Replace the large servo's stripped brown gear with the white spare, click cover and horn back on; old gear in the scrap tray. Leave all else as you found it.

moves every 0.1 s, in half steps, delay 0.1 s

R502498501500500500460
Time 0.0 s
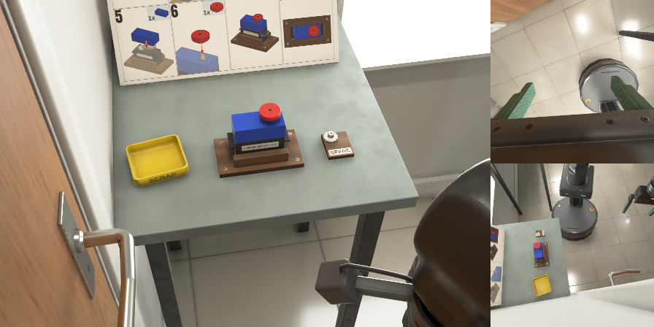C548 R534631302500600500513500599110e617549337

R499496518500498500460
R493494543500498500460
R485496568500496500500
R481502587500494500469
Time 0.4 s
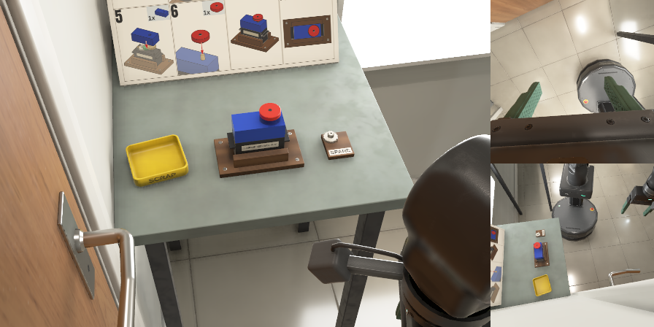C548 R532630308500600500512500599080e617548339

R480506597500494500500
R479508599500494500500
R479510599500494500500
R480512600502494501500
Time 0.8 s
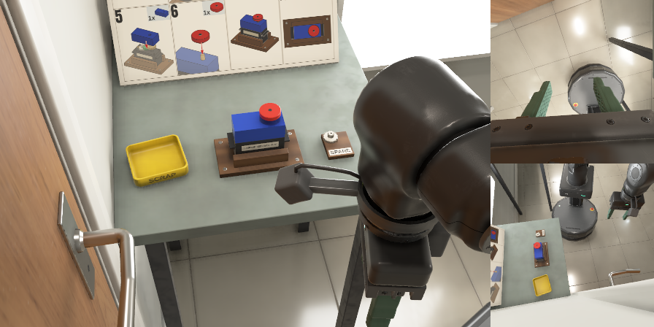C548 R527632329501600500507500600060e615547346

R480512600502492501500
R480510597500492500500
R478510596500492500500
R480512597502492501500
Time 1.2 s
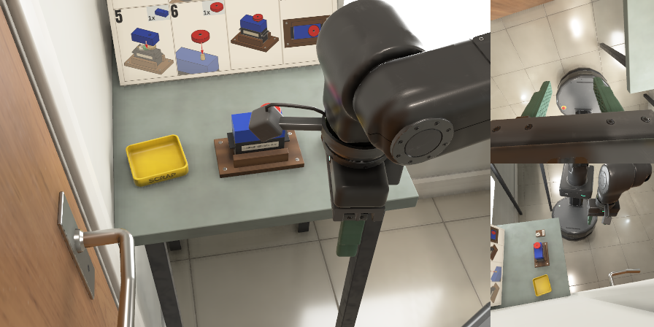C548 R523634349501600499502501600060e611548353

R480514597502492501500
R480514597502492501500
R480514597502492501500
R480514597499494502500
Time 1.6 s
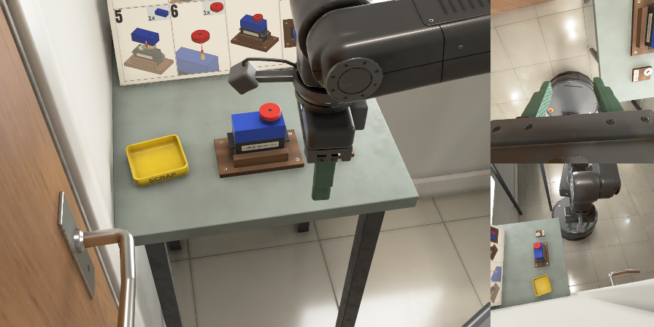C548 R517638373500600500495500600060e605550360

R478514596499494502500
R480514597502494501500
R480516597502494501500
R478518596500494500500
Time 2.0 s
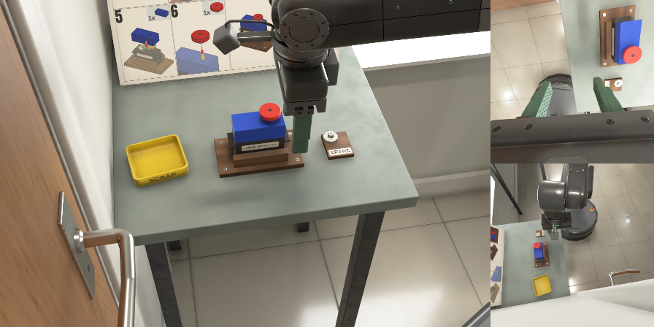C548 R512642395500600499490501599060e598555368

R479520594500494500500
R479520594502496501500
R484522581502498501500
R488526560
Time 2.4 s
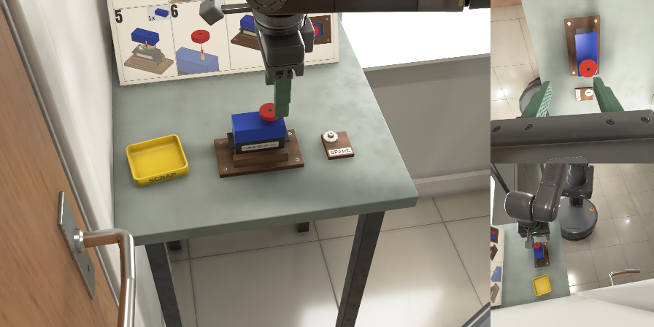C548 R507646416500600499486501599060e590562378

R494518534
R497506512
R502498501
hold
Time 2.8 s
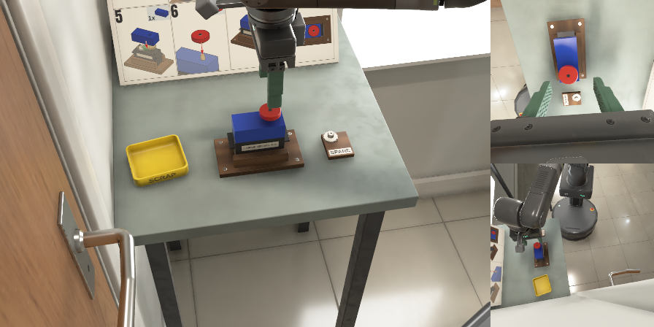C548 R506650422500600499486501599060e586566383

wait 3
R504498498
hold
hold
R501500498500500500490
R501520494
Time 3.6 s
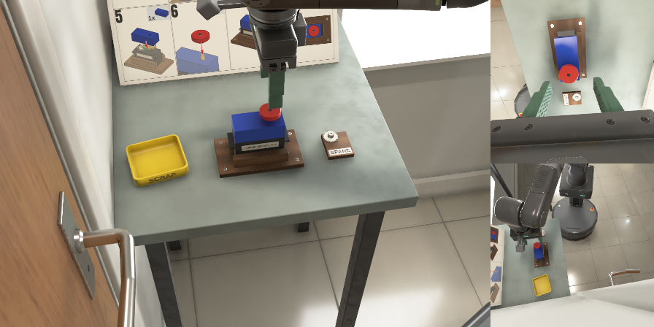C548 R506650422500600500486500599060e586566383

R501540491
R501542491
R502534492
R501522494
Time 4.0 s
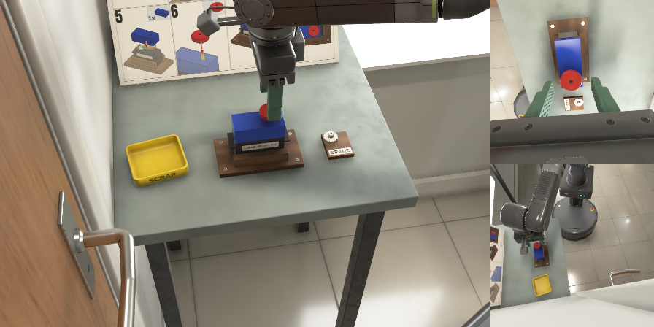C548 R506657421500600499486501599050e585567383

R501514498
R503506499
hold
R501498498
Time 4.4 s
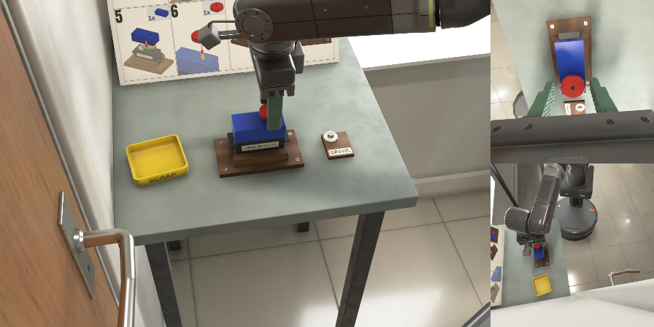C548 R506661420500600499486501599050e584568383

R501498498500500500471
hold
hold
hold
hold
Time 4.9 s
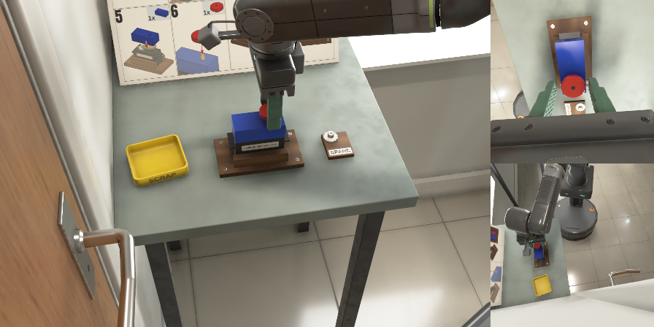C548 R506661420500600499486501599036e584568383

hold
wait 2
R501488498
R503478502
R516468516
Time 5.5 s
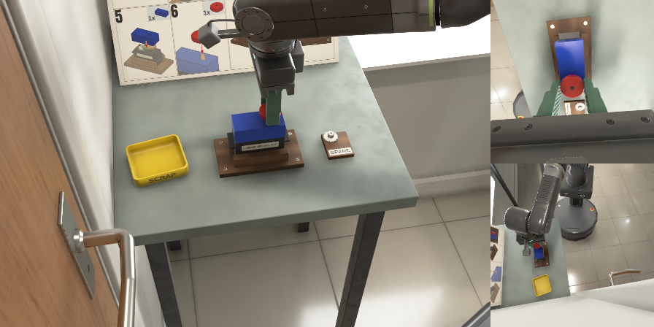C548 R506659420500600500486501599032e584568383

R531472537
R545488557
R554510566
R552530565
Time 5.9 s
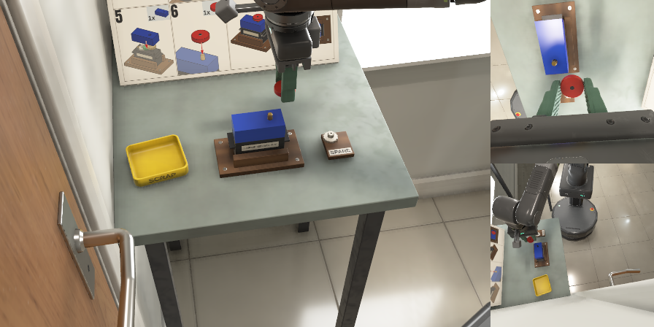C548 R512655428500600499486501599032e588565386

R548546561
R539564548
R528576535
R518576520
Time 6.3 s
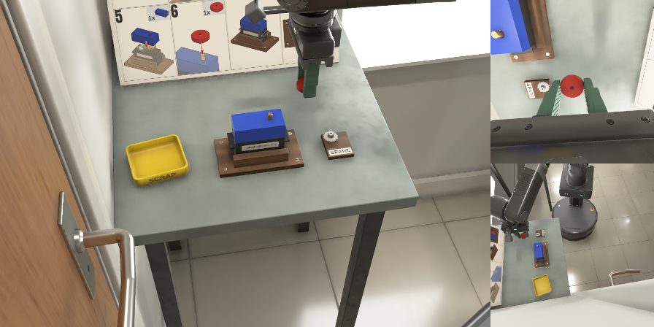C548 R523668442500600499486501599032e590566393

R511568509
R504548500
R501526498502500501518
R501510498
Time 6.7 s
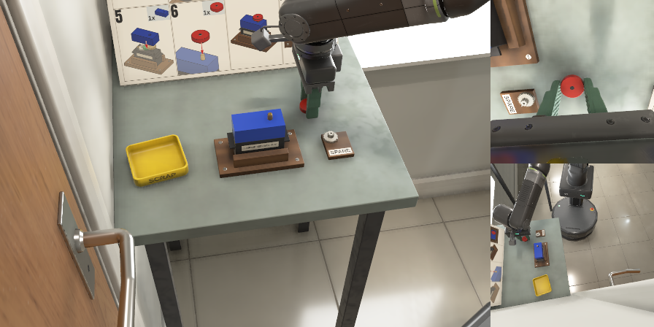C548 R524681444500600499486501599032e586571397

hold
hold
hold
hold
R503476499500500500504
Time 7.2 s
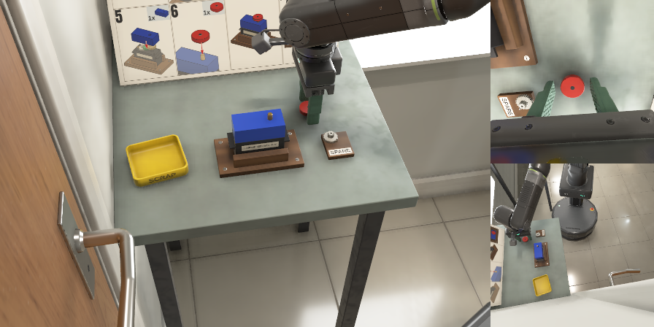C548 R524682444500600500486500599050e585571397

R501452498
R493430489
R483420478
R472424465
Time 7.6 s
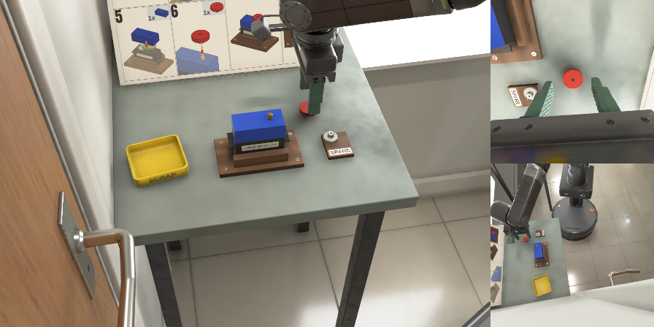C548 R524673444500600500486500599054e588568395

R460436453
R450452443
R444466437
R441484435
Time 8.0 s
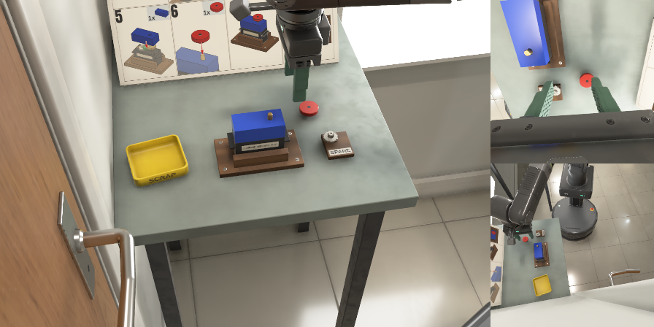C548 R515659434500600500486500599054e588566389

R443500436
R458518452
R476526470
R491516488
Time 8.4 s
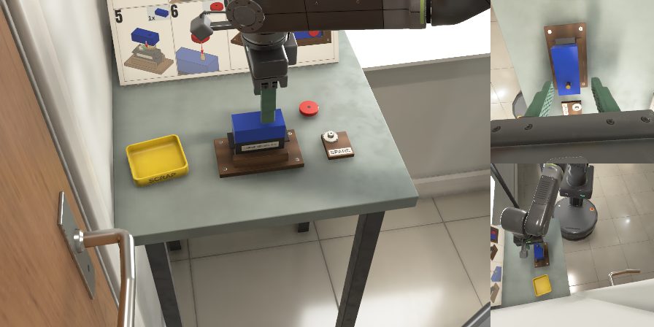C548 R503659421500600500486500599054e582570383

R498504496
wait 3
R503498499
hold
R504498500
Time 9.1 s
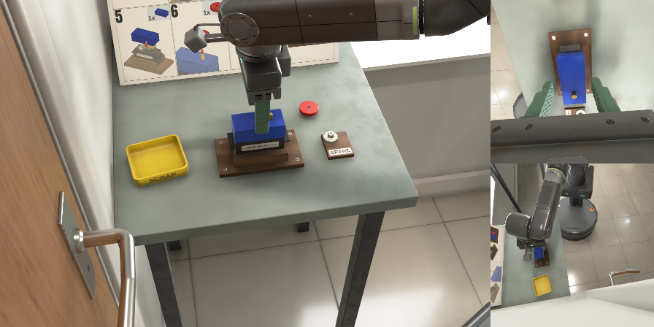C548 R501661420500600500486500599054e581571383

hold
hold
hold
R500514500
R498528499
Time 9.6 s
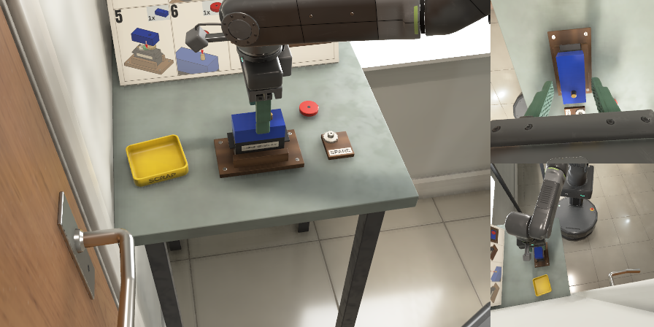C548 R502661420500600500486500599054e581571383

R501528498
R501516498
R503506499
hold
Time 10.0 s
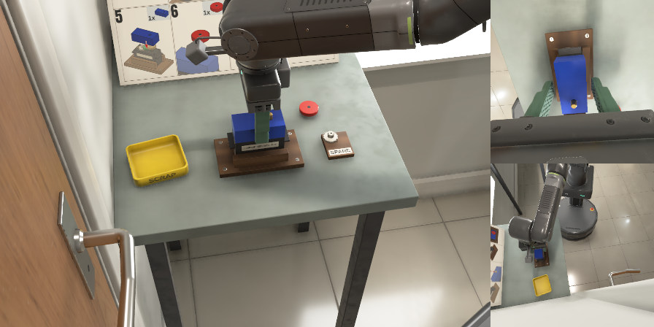C548 R501667420500600500486500599054e579573383

hold
R501498498500500500472
hold
hold
hold
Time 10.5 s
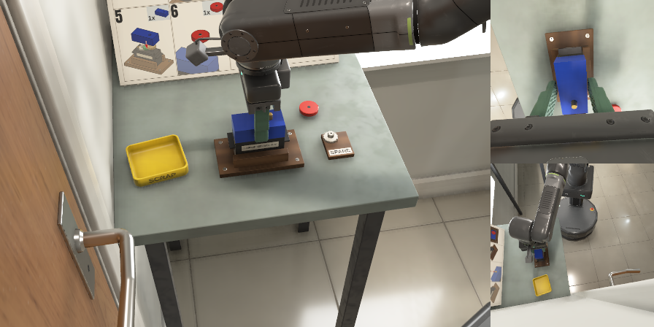C548 R501667420500600500486500599037e579573383

hold
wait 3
R503486499
R503472499
R503444499
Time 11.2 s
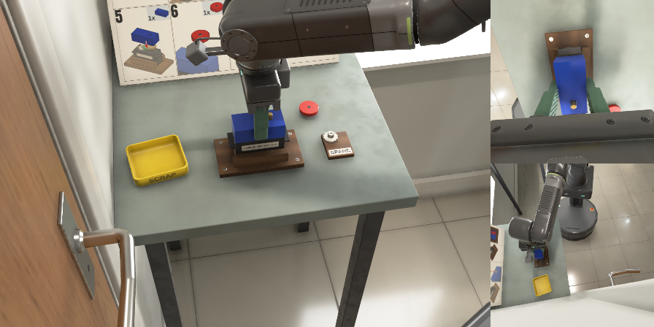C548 R501666420500600500486500599037e579573383

R498436503
R477452531
R458478559
R452516569
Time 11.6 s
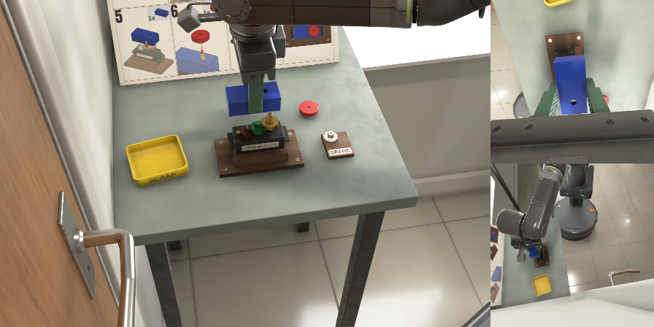C548 R498655424500600500486500599037e580572384

R455544564
R464566549
R477578535
R486580520
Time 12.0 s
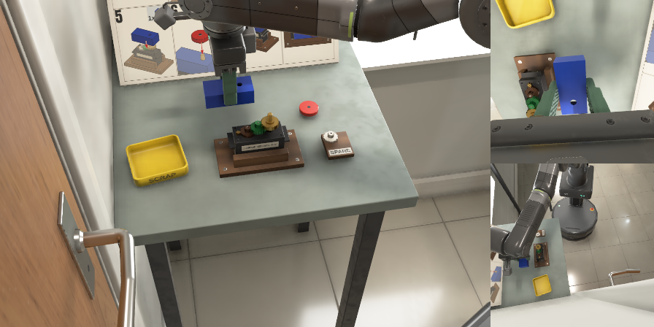C548 R489666437501600499486501599037e569588392

R494574510
R501552503
R503528499502500501517
R501510498
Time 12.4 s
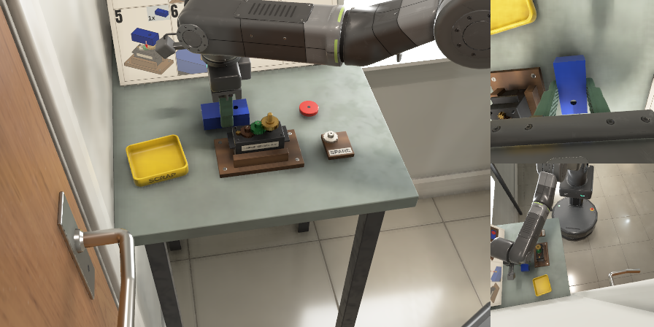C548 R487679440500600500486500599037e565597395

R501502498
hold
hold
hold
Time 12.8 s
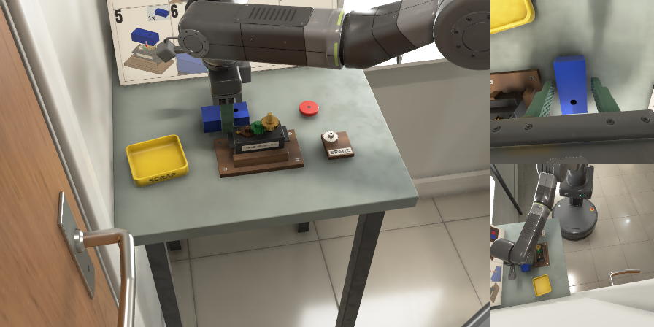C548 R487681440500600500486500599054e565597395

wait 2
R501474498500500500490
R504446498
R511424490
R521416480
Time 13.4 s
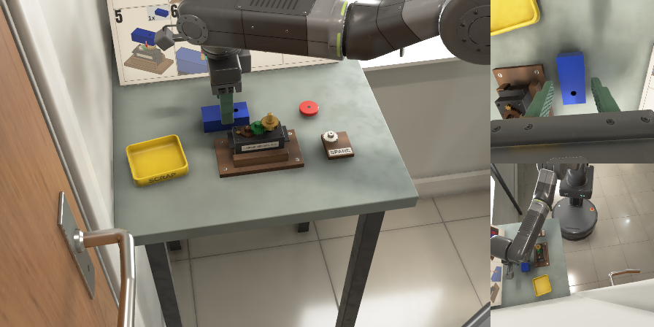C548 R488673439500600500486500599045e566595395

R536420463
R551436449
R562458439
R564480435
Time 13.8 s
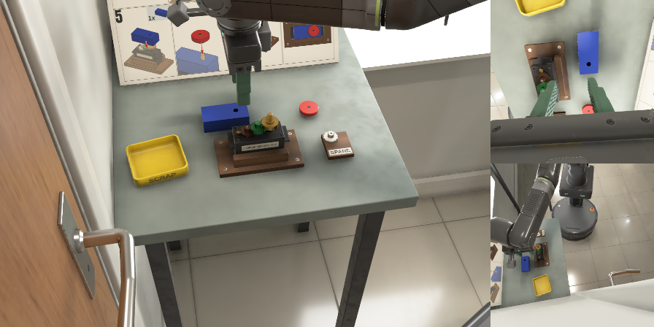C548 R496658430500600500486500599044e575579389

R552504447
R535520465
R518518485498500499500
hold
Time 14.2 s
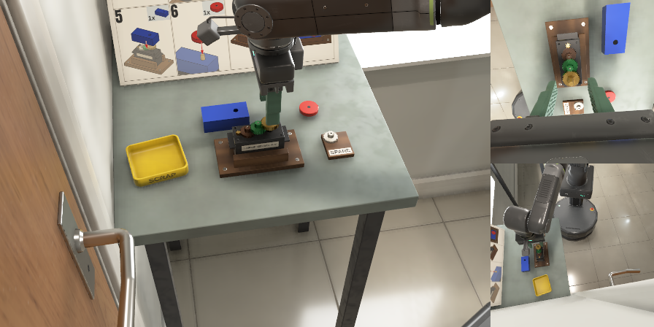C548 R506660421500600500486500599044e584568383

hold
hold
R501498498
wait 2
R499498497
hold
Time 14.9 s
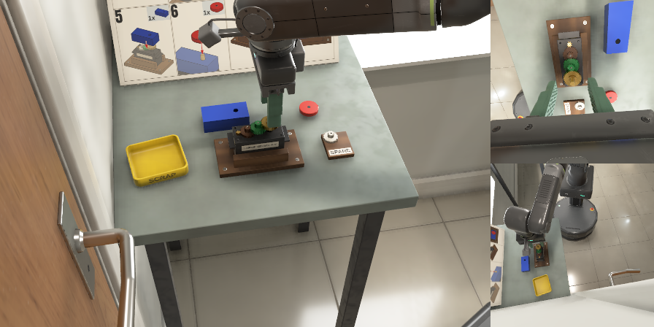C548 R506660421500600500486500599044e584568383

hold
hold
R503516499
R503530499
R503528499
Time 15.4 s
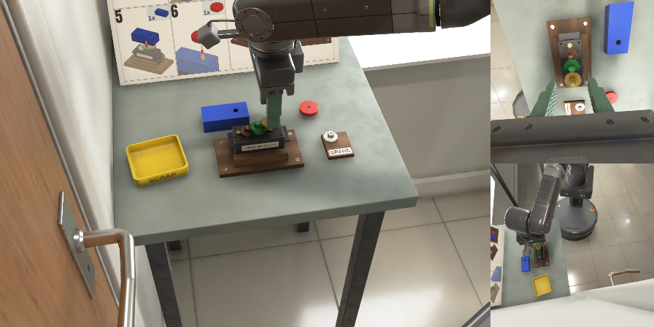C548 R506661420500600500486500599044e584568383

R503518499
hold
hold
R501498498500500500470
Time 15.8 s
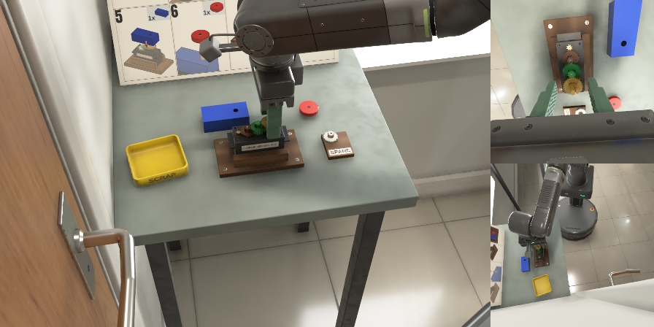C548 R506666420500600500486500599044e582569383

hold
hold
hold
hold
